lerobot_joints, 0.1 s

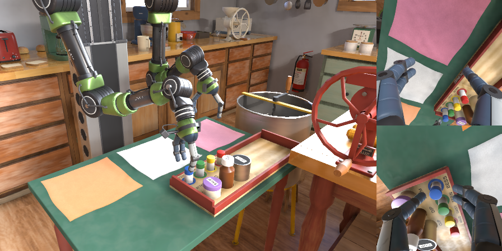R joints -21 15 98 -22 -80 -147, 578 -69 104, -2 0 -100, -97 25 2, 52, tips 0 -35 146, 12 34 147, -12 34 147. L joints -10 -13 138 -21 -90 -153, 398 207 149, 0 0 -100, 91 41 0, 93, tips 0 56 146, 12 -55 147, -12 -55 147. Torso joints 601. Base. Camera 1152 -595 582, -67 62 -41, 67 74 2
{"right_j1.pos": -21.4, "right_j2.pos": 14.8, "right_j3.pos": 98.2, "right_j4.pos": -22.2, "right_j5.pos": -80.4, "right_j6.pos": -146.7, "right_grip.pos": 41, "right_thumb_x.pos": 0.0, "right_thumb_y.pos": -35.3, "right_thumb_z.pos": 145.8, "right_index_x.pos": 11.5, "right_index_y.pos": 33.7, "right_index_z.pos": 146.7, "right_middle_x.pos": -11.5, "right_middle_y.pos": 33.8, "right_middle_z.pos": 146.8, "left_j1.pos": -9.9, "left_j2.pos": -13.2, "left_j3.pos": 137.8, "left_j4.pos": -21.3, "left_j5.pos": -89.7, "left_j6.pos": -152.5, "left_grip.pos": 74, "left_thumb_x.pos": 0.0, "left_thumb_y.pos": 56.0, "left_thumb_z.pos": 145.9, "left_index_x.pos": 11.5, "left_index_y.pos": -54.5, "left_index_z.pos": 146.9, "left_middle_x.pos": -11.5, "left_middle_y.pos": -54.5, "left_middle_z.pos": 146.9, "t1.pos": 601.0, "forward.pos": 0.0, "left.pos": 0.0, "turn_left.pos": 0.0}

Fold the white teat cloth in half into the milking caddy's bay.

{"right_j1.pos": -22.6, "right_j2.pos": 8.1, "right_j3.pos": 108.3, "right_j4.pos": -21.6, "right_j5.pos": -82.4, "right_j6.pos": -149.2, "right_grip.pos": 41, "right_thumb_x.pos": 0.0, "right_thumb_y.pos": -35.5, "right_thumb_z.pos": 145.8, "right_index_x.pos": 11.5, "right_index_y.pos": 34.2, "right_index_z.pos": 146.8, "right_middle_x.pos": -11.5, "right_middle_y.pos": 34.2, "right_middle_z.pos": 146.8, "left_j1.pos": -15.0, "left_j2.pos": -16.0, "left_j3.pos": 137.5, "left_j4.pos": -21.3, "left_j5.pos": -86.9, "left_j6.pos": -151.4, "left_grip.pos": 59, "left_thumb_x.pos": 0.0, "left_thumb_y.pos": 45.1, "left_thumb_z.pos": 145.9, "left_index_x.pos": 11.5, "left_index_y.pos": -43.7, "left_index_z.pos": 146.9, "left_middle_x.pos": -11.5, "left_middle_y.pos": -43.7, "left_middle_z.pos": 146.9, "t1.pos": 601.0, "forward.pos": 0.0, "left.pos": 0.0, "turn_left.pos": 0.0}
